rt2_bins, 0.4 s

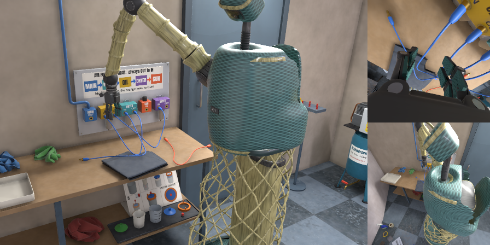R 444 -684 1047, -3 3 -100, -92 -39 2, 60. Base. Camera 1120 1189 1774, -50 -79 -36, -85 52 3

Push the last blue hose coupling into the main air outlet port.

0 192 140 89 126 127 174 118 128 128 128
